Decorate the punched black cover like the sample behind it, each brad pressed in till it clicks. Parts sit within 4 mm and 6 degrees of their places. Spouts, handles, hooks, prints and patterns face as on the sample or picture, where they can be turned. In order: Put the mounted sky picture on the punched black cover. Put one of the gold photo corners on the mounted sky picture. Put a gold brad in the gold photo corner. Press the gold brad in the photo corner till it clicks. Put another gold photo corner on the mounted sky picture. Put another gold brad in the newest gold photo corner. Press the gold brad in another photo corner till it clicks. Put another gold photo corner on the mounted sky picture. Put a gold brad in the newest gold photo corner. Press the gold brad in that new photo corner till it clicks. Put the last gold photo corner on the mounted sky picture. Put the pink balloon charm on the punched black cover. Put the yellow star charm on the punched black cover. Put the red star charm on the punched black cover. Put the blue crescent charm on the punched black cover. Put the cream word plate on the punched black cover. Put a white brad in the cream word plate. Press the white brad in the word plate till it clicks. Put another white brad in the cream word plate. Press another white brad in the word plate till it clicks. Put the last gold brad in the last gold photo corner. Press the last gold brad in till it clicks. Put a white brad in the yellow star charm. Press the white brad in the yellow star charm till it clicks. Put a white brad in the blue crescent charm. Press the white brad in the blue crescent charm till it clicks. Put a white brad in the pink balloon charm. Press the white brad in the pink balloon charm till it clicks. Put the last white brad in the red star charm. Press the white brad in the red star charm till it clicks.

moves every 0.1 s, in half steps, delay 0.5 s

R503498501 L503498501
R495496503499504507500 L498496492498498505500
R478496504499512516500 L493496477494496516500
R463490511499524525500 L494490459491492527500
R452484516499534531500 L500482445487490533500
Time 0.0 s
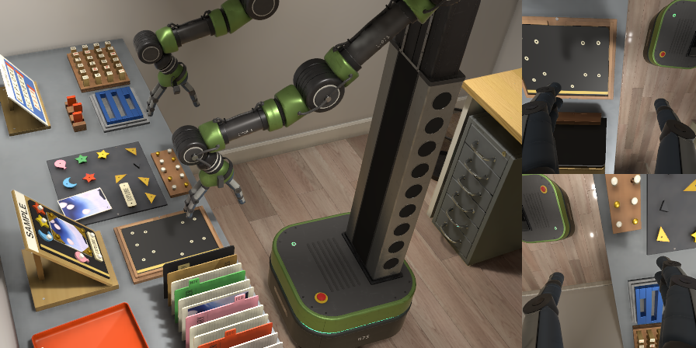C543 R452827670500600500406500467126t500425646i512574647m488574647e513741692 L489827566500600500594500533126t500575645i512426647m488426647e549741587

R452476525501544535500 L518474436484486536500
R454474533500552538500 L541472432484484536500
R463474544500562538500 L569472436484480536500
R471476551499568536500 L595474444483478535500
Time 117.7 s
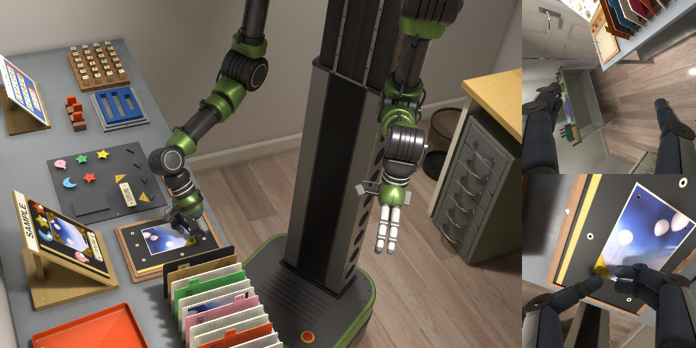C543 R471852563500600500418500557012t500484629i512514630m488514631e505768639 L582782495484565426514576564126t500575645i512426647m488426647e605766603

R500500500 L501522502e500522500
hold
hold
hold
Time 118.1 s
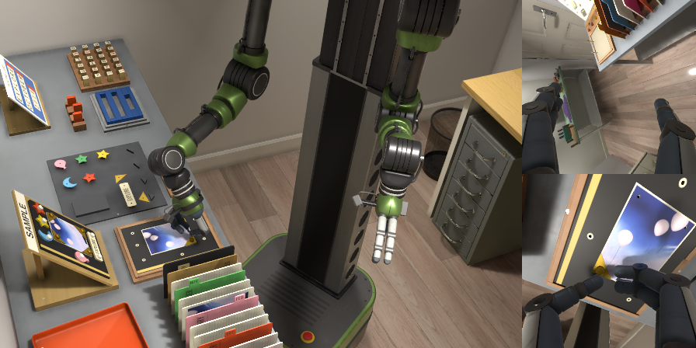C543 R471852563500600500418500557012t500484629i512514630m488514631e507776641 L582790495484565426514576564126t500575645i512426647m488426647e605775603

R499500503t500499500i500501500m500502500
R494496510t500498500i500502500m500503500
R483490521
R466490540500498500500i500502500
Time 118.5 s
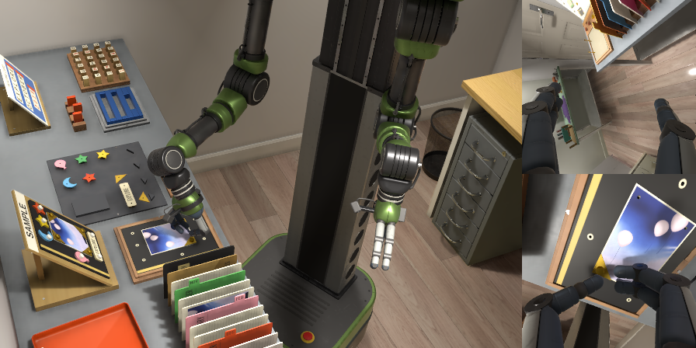C543 R471852563500600500418500557012t500484629i512514630m488514631e507781641 L582795495484565426514576564126t500575645i512426647m488426647e605779603

R447492561499498498500
R428496581
R413498597498498496500
R404500605498496496500
R401500609498496496500
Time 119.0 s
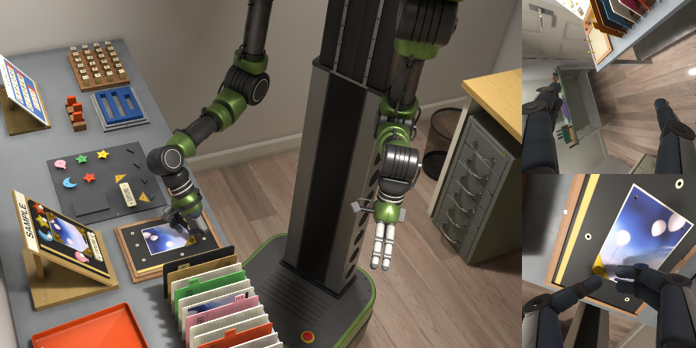C543 R470852564500600500418500557016t500483629i512516630m488516631e507781642 L582795495484565426514576564126t500575645i512426647m488426647e605779603

R400500612498496496500
R400500612496496497500
R398498613
R398498611496496500500
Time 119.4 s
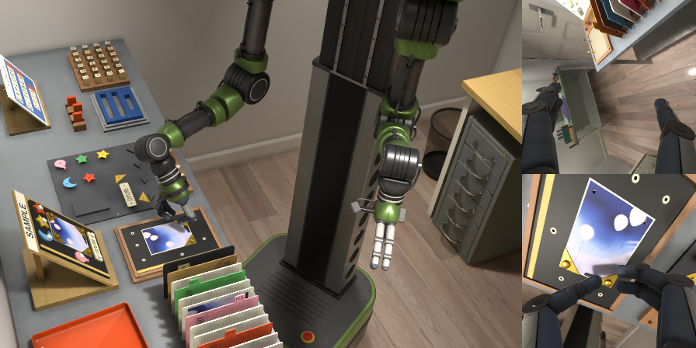C543 R460851575501600499417502556017t500482629i512517630m488517631e507781644 L582795495483565426514576564126t500575645i512426647m488426647e605779603

R394496608
R397498604
R407504597499498498500
R422512588502498495500 L503500501
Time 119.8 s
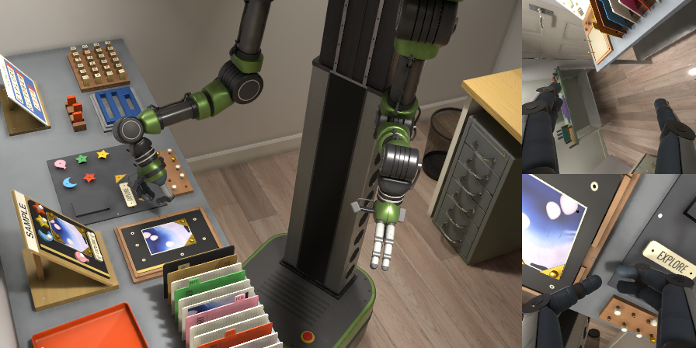C543 R444851593504600497416505554017t500482629i512517630m488517631e502781643 L582795495483565426514576564126t500575645i512426647m488426647e605779603

R445516570502498495500
R462516551
R481510529
hold
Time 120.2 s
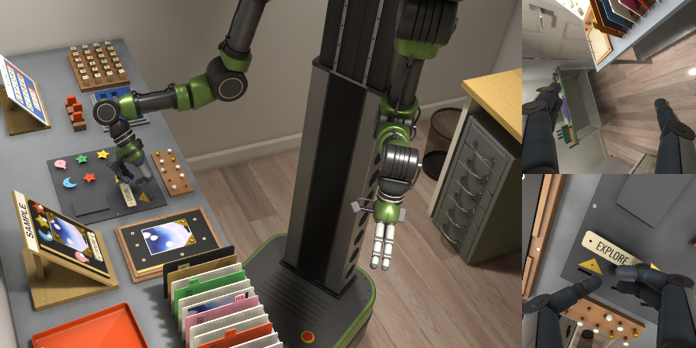C543 R427851610504600495415507552017t500482629i512517630m488517631e491779644 L582795495483565426514576564126t500575645i512426647m488426647e605779603

hold
hold
hold
hold
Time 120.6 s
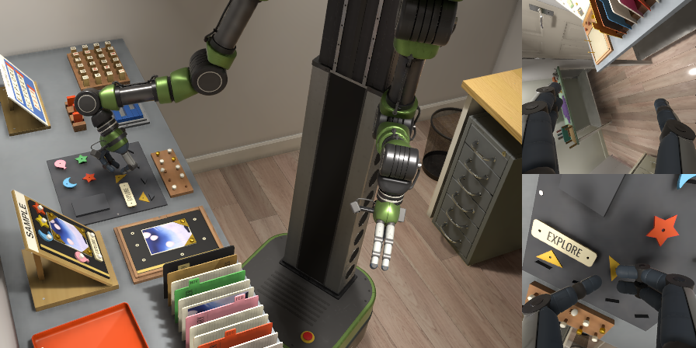C543 R416853622507600495415509552017t500482629i512517630m488517631e479775645 L582795495484565426514576564126t500575645i512426647m488426647e605779603

hold
R503510501
R503522501
R503534501
R501536502
R503532501
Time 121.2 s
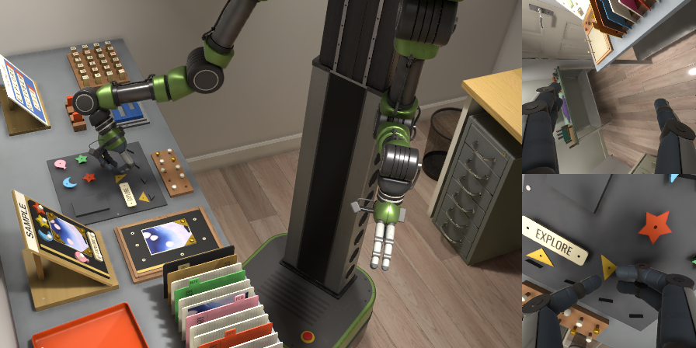C543 R415854624507600495415509552017t500482629i512517630m488517631e478774645 L582795495484565426514576564126t500575645i512426647m488426647e605779603

R503526501500500500500
hold
hold
hold
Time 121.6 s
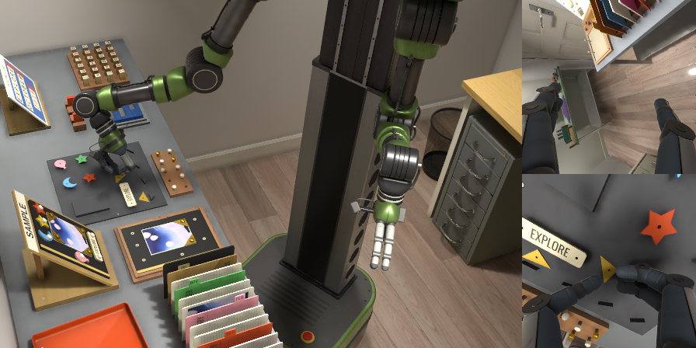C543 R415857624507600495415509552017t500482629i512517630m488517631e477774645 L582795495484565426514576564126t500575645i512426647m488426647e605779603

Ri500500501m500501501
hold
hold
R502504499
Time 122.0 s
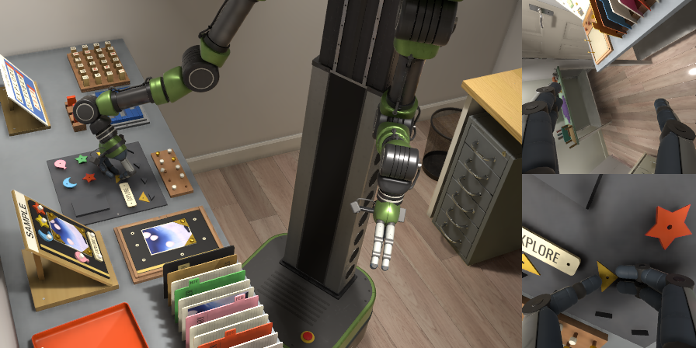C543 R415862624507600495415509552017t500482629i512517630m488516630e474773645 L582795495484565426514576564126t500575645i512426647m488426647e605779603

hold
Ri500501502
Rm500502502
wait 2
Rt500505500i500496501m500496501
hold
R504504500t500505500i500496501m500496501
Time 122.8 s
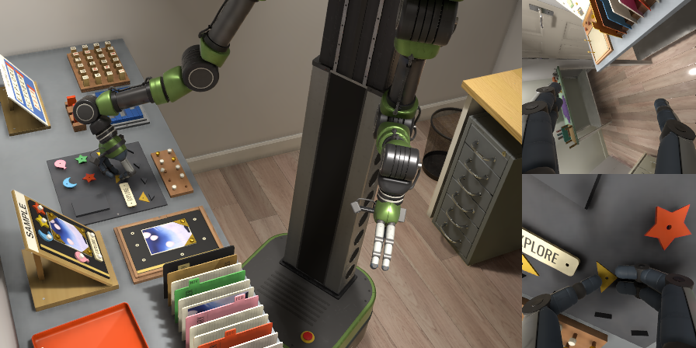C543 R415862624507600495415508552016t500482629i512516630m488516630e474773645 L582795495484565426514576564126t500575645i512426647m488426647e605779603

Rt500501499i500499500m500499500
Rt500503498i500499499m500498499
Ri500499499
hold
R504502500
hold
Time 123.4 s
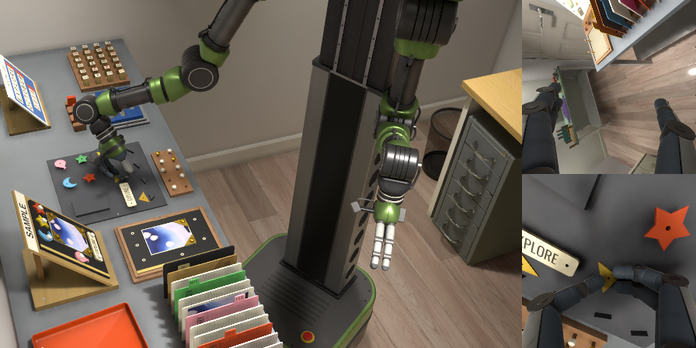C543 R414862624507600495415508552008t500487629i512512630m488513630e474773645 L582795495484565426514576564126t500575645i512426647m488426647e605779603

hold
R504490500
R502476499
R490454494498498505500
R483440484497498512500
R496444449497496512500
R520458413496492506500
R553478384500490496500
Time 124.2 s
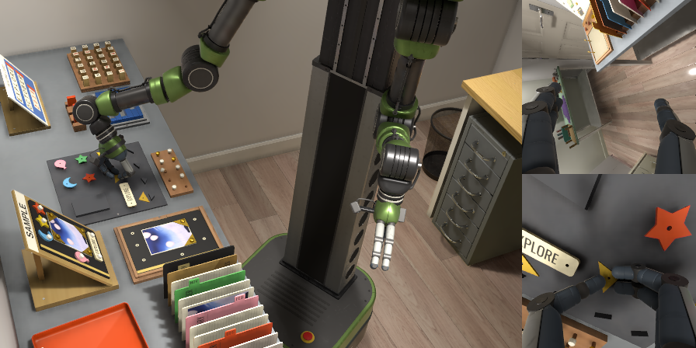C543 R415862624507600495415509552008t500487629i512512630m488513630e474773645 L582795495484565426514576564126t500575645i512426647m488426647e605779603

R576492375504488489500
R588498374504488489500
R593500374503488492500
R589500371500488496500
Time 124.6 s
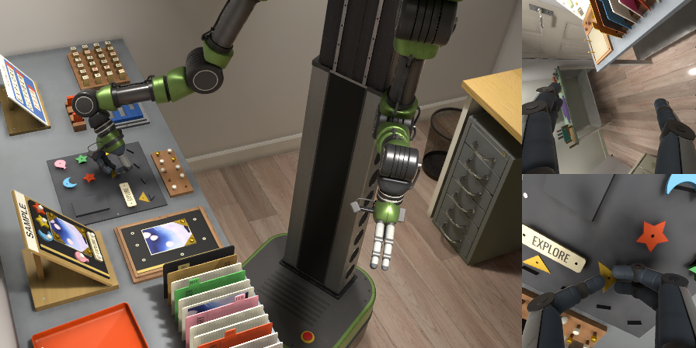C543 R413854621503600494414505551008t500487629i512512630m488513630e478775645 L582795495484565426514576564126t500575645i512426647m488426647e605779603

R580500366499488498500
R570504372497490499500
R558510384497492499500
R544516411
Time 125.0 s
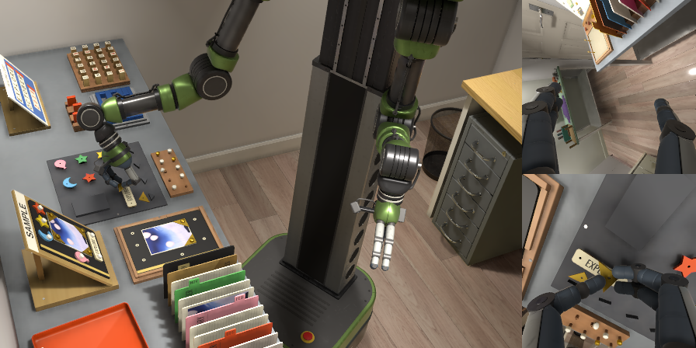C543 R422851602506600496411507545008t500487629i512512630m488513630e482776639 L582795495484565426514576564126t500575645i512426647m488426647e605779603

R531520439
R518516467
hold
hold
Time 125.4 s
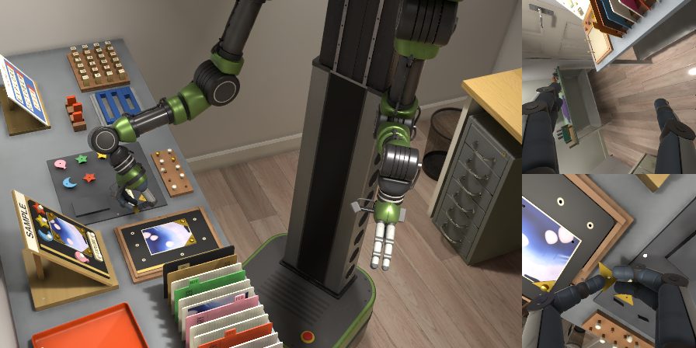C543 R436852581508600498408509539008t500487629i512512630m488513630e486776633 L582795495484565426514576564126t500575645i512426647m488426647e605779603

hold
hold
hold
hold
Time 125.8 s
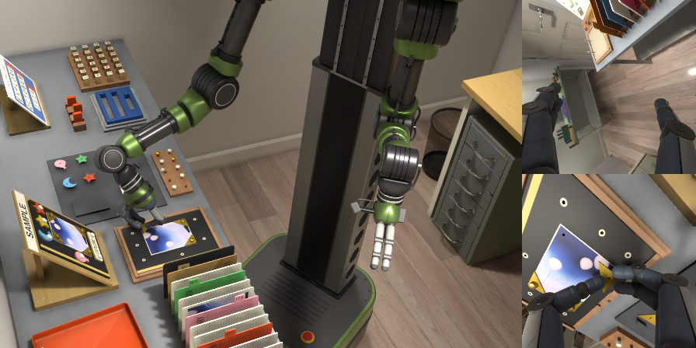C543 R441855568509600497408509538008t500487629i512512630m488513630e485775628 L582795495484565426514576564126t500575645i512426647m488426647e605779603

R501506502501498502500
R500512500
R500516500
R500514500501500502500
R501510502501500502500
hold
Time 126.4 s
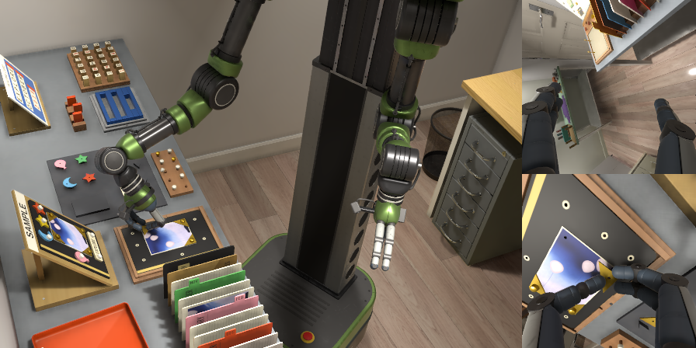C543 R442855568509600497408509538008t500487629i512512630m488513630e485775627 L582795495484565426514576564126t500575645i512426647m488426647e605779603

hold
hold
hold
R502498499
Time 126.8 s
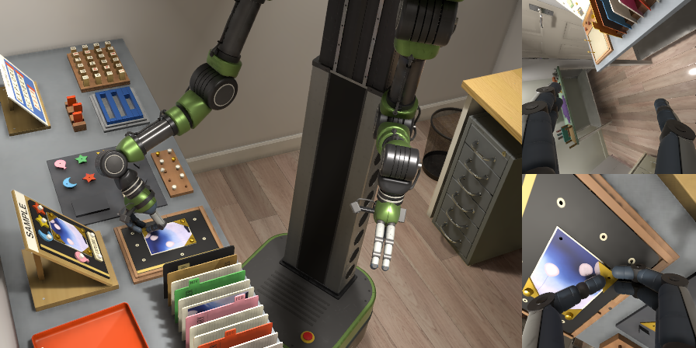C543 R442858568508600497407508537008t500487629i512512630m488513630e484774627 L582795495484565426514576564126t500575645i512426647m488426647e605779603

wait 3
Rt500501500
Ri500499500m500499500
Rt500499500i500501500m500501500
Rt500498500i500502500m500502500
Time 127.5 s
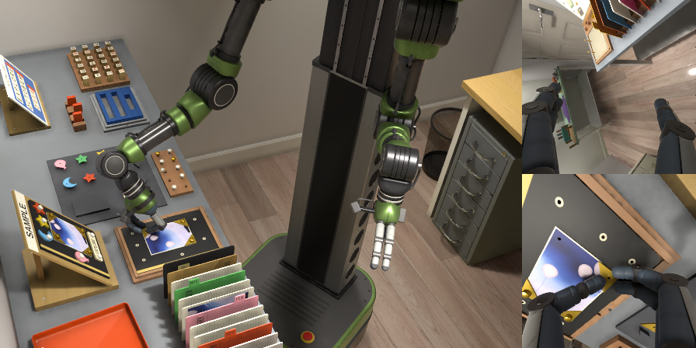C543 R442858568507600498407508537008t500487629i512512630m488513630e484774626 L582795495484565426514576564126t500575645i512426647m488426647e605779603

hold
Rt500498500i500502500
hold
Ri500501501
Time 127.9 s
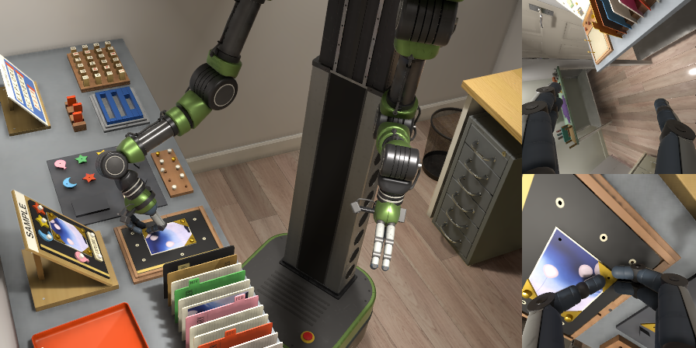C543 R442858568507600498407508537008t500487629i512512630m488513630e484774626 L582795495484565426514576564126t500575645i512426647m488426647e605779603

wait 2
R501486502t500501500i500499500
R502474504500502500500t500503498i500497498m500498499
R501462517502508499500t500501500i500499500m500499500
R503460539504516500500t500500501
R504468573506528499500m500500501
R504480607510540498500
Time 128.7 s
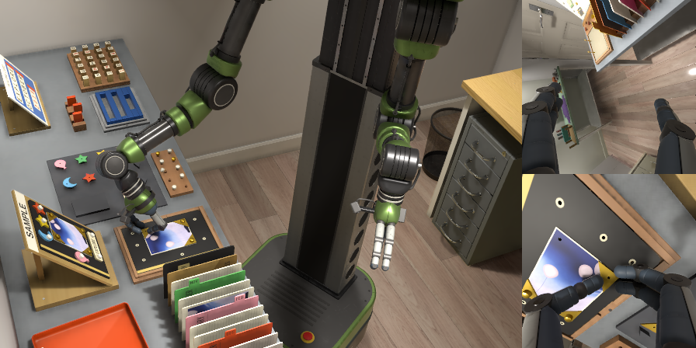C543 R442858568507600498407508537013t500484629i512515631m488515630e484774626 L582795495484565426514576564126t500575645i512426647m488426647e605779603

R503492632511552495500
R504496644514560493500
R504498649515568490500
R505500650515572490500
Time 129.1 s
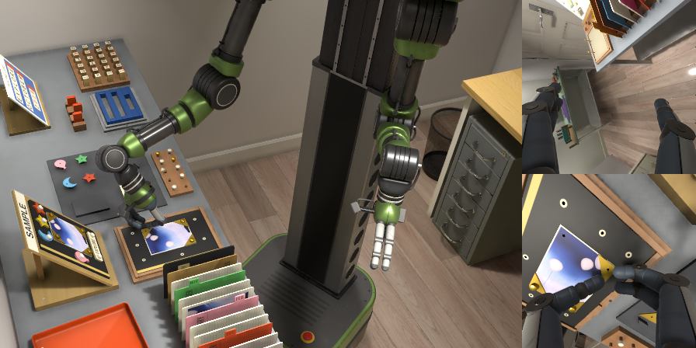C543 R442854570508600498409508540011t500486629i512514630m488514630e487776629 L582795495484565426514576564126t500575645i512426647m488426647e605779603

R503500651515574489500
R504500653514574487500
R504500653513572485500
R504500653510570484500
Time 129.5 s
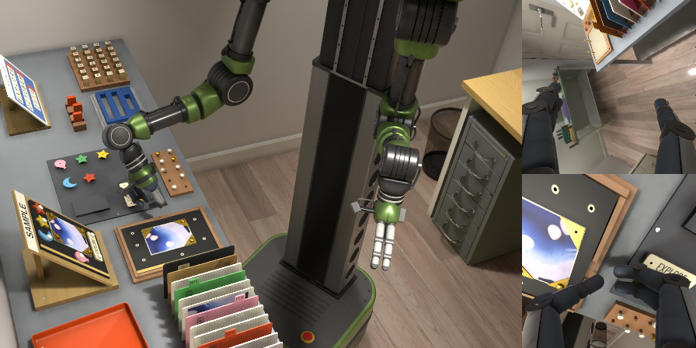C543 R442851589510600501422507563011t500485630i512514631m488514631e497780640 L582795495483565426514576564126t500575645i512426647m488426647e605779603

R503500651508566485500
R504502644507558488500
R503512623506546490500
R503524594505534491500
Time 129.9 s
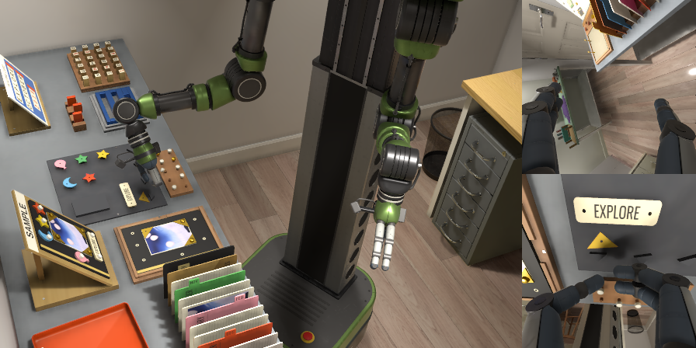C543 R442851613517598503454505589011t500485630i512514631m488514631e507781648 L582795495483565426514576564126t500575645i512426647m488426647e605779603

R502532559502522495500
R500534529
R501524511
hold
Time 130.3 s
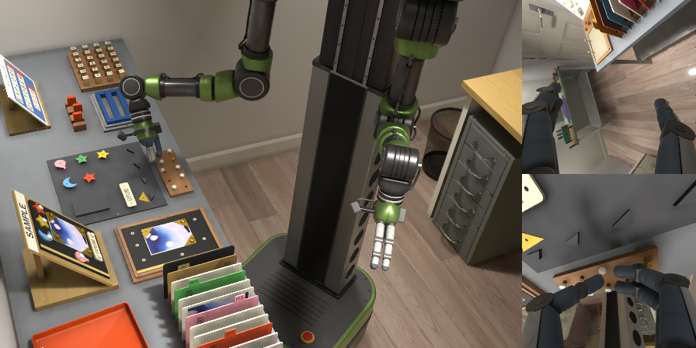C543 R443851637527596499491504600011t500485630i512514631m488514631e511781649 L582795495483565426514576564126t500575645i512426647m488426647e605779602

hold
hold
hold
hold
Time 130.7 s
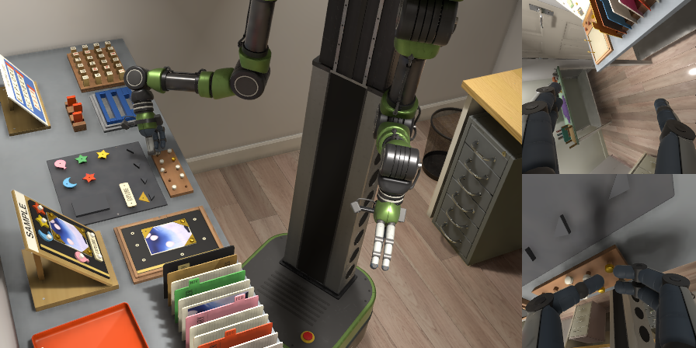C543 R443856649530595495507503600011t500485630i512514631m488514631e509781650 L582795495484565426514576564126t500575645i512426647m488426647e605779602

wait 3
R503500501t500505500i500495500m500495500
hold
Rt500505500i500495500m500495500
Rt500499500i500499500m500495500
R503500501502500499500m500495500
Rt500502499i500498499m500500499
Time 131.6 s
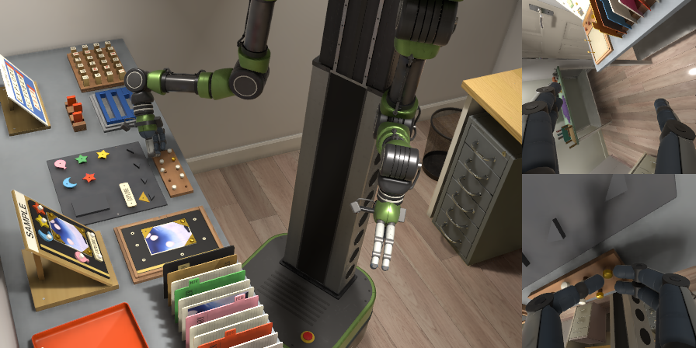C543 R443857649530595496507502600011t500485630i512514631m488514631e509781650 L582795495484565426514576564126t500575645i512426647m488426647e605779602

Rt500505498i500497499m500500499
Rt500506498m500500499
R501498502t500504498i500497498
R501494502i500496498
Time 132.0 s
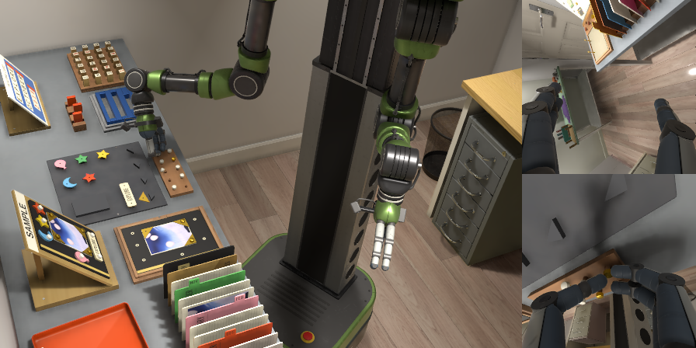C543 R443857649530595496507502600004t500489630i512511631m488508631e509781650 L582795495484565426514576564126t500575645i512426647m488426647e605779602

R501494502
R501492502
hold
hold
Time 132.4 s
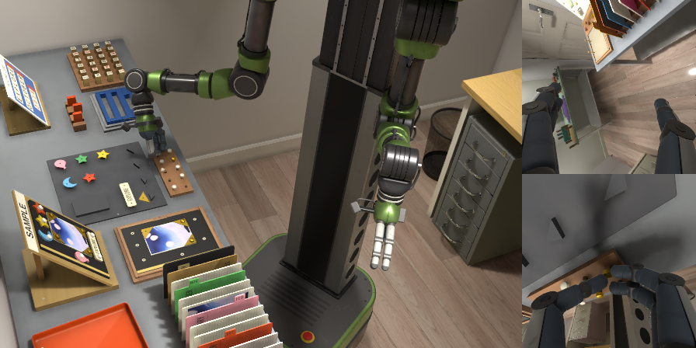C543 R444857649530595497507501600001t500490629i512511631m488507630e509781650 L582795495484565426514576564126t500575645i512426647m488426647e605779602

hold
hold
R502494499
R502490499
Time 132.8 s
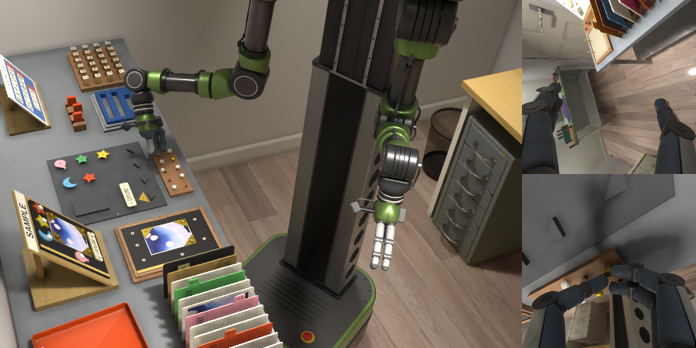C543 R444857649530595497507501600001t500491629i512511631m488506630e509781650 L582795495484565426514576564126t500575645i512426647m488426647e605779602

R503482501498500501500
R502478499
R503470492
R501468479500502500500
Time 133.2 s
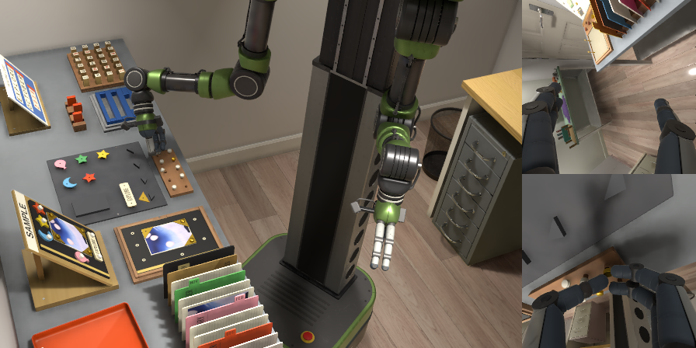C543 R444856650530595497507501600001t500491629i512511632m488506630e509781650 L582795495484565426514576564126t500575645i512426647m488426647e605779602

R502474448502502499500
R500482416502504499500
R500490385503504496500
R501496367503506496500
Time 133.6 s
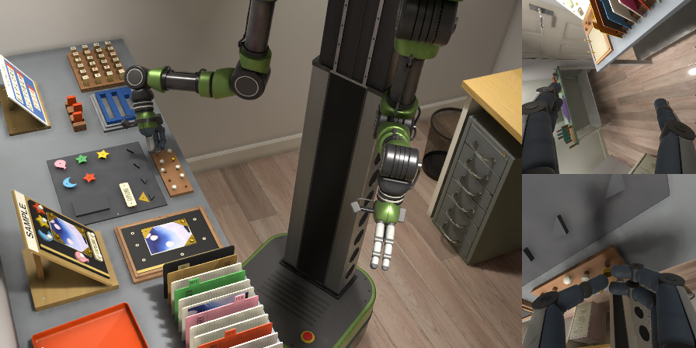C543 R444854649530595496507502600001t500491629i512511632m488506630e510781650 L582795495484565426514576564126t500575645i512426647m488426647e605779602

R502498355502506495500
R500500352500508496500
R502500351500508496500
R500500352502510495500
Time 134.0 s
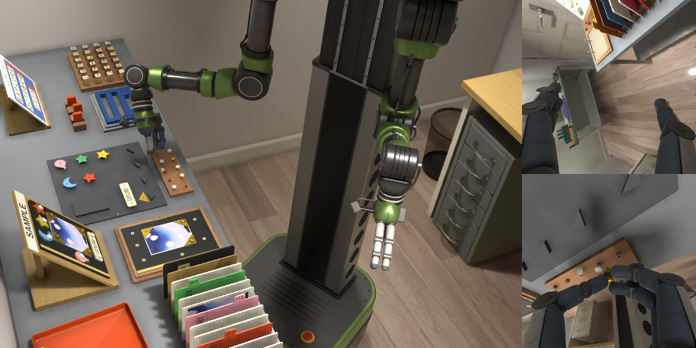C543 R443850643530595497508501600001t500491629i512511632m488506630e512781649 L582795495484565426514576564126t500575645i512426647m488426647e605779602

R500498352
R501498349503508496500
R501498349501508497500
R501500353501508497500
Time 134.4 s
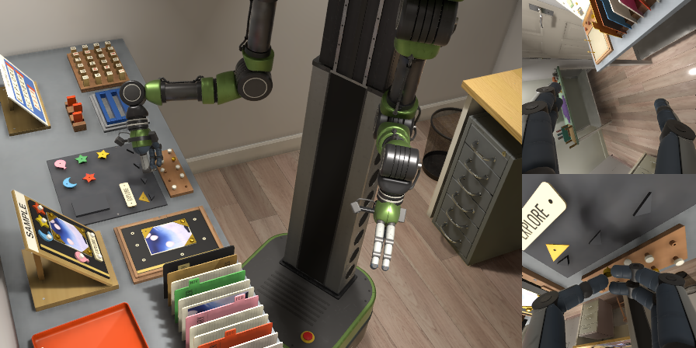C543 R443849620533595498511498599001t500491629i512511632m488506630e511781649 L582795495484565426514576564126t500575645i512426647m488426647e605779602

R501502367500508496500
R500506385
R499516419499504498500
R501522451
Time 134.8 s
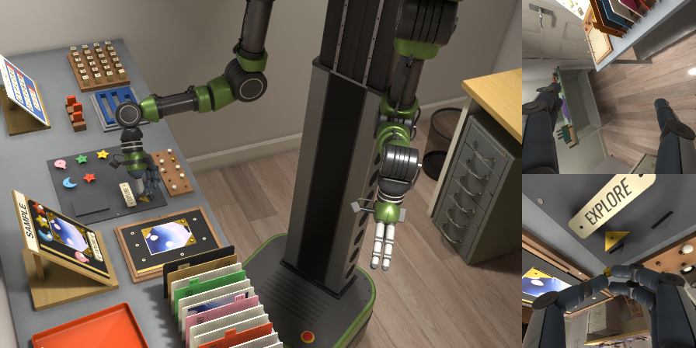C543 R443849596535594498515496599001t500491629i512511632m488506630e505781646 L582795495484565426514576564126t500575645i512426647m488426647e605779602

R501520479
hold
hold
hold
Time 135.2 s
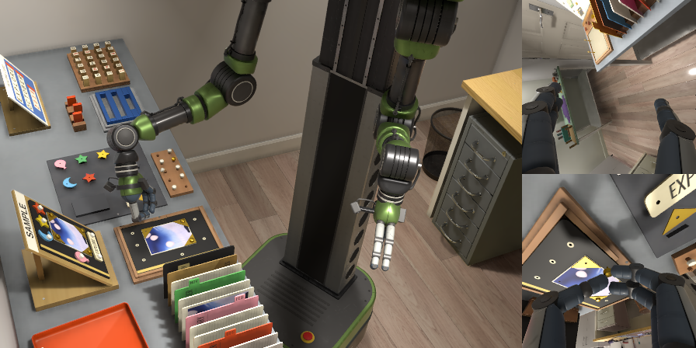C543 R443850574537593498519494598001t500491629i512511632m488506630e497779639 L582795495484565426514576564126t500575645i512426647m488426647e605779603

hold
hold
hold
hold
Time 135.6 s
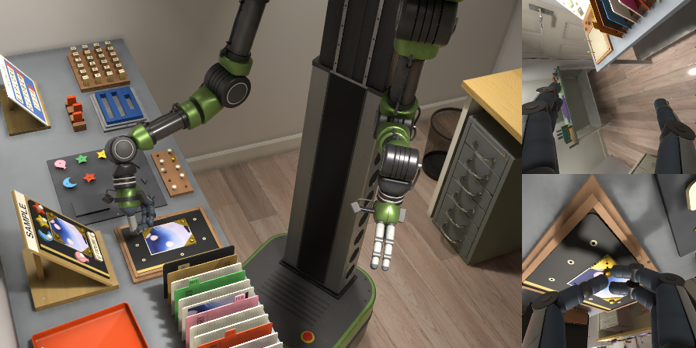C543 R443853568537593498520495598001t500491629i512511632m488506630e494778635 L582795495484565426514576564126t500575645i512426647m488426647e605779603

hold
R501502502
R499504503
R501506502
R503506501
R503508501
R503508501
R501508502
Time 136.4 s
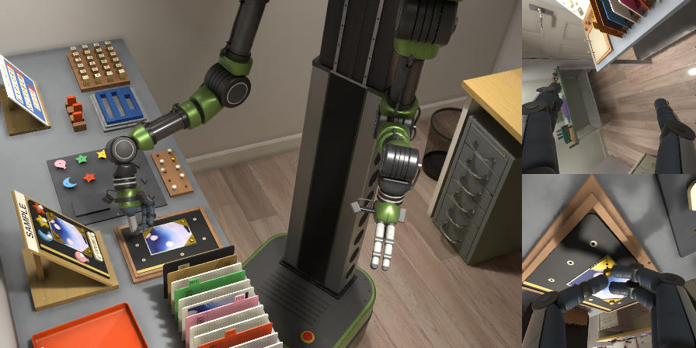C543 R443854568537593497520495598001t500491629i512511632m488506630e494778635 L582795495484565426514576564126t500575645i512426647m488426647e605779603

R501508502
hold
hold
hold
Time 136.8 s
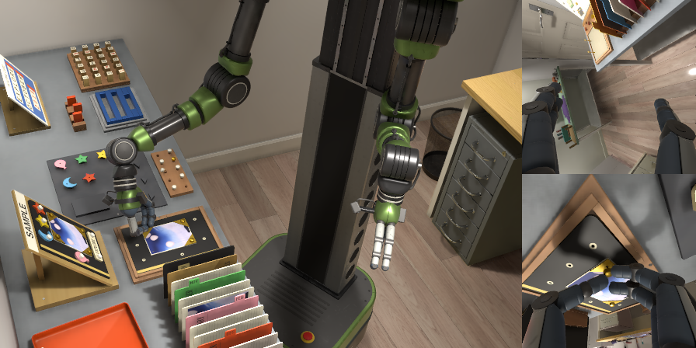C543 R443855568537593497520495598001t500491629i512511632m488506630e493778635 L582795495484565426514576564126t500575645i512426647m488426647e605779603

hold
Rt500501500i500498499
Rt500501500i500499500
Rt500498500i500502500m500502500
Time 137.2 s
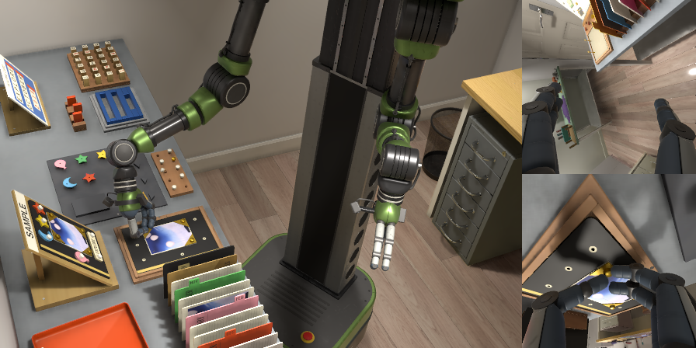C543 R443856568537593497520495598001t500491629i512511632m488506630e493778635 L582795495484565426514576564126t500575645i512426647m488426647e605779603

Rt500497500i500503500m500503500
Rt500495500i500505500m500505500
Ri500503499m500506500
Ri500501499
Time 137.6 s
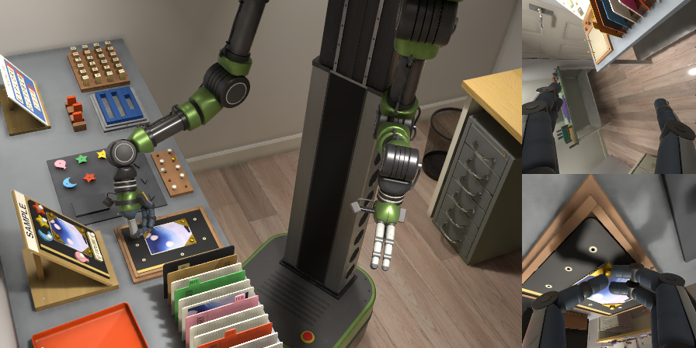C543 R443856568537593497520495598001t500491629i512511632m488506630e493778635 L582795495484565426514576564126t500575645i512426647m488426647e605779603

Rm500503501
R503496501500500504500t500499500
R503492501502500513500
R504490503501500521500
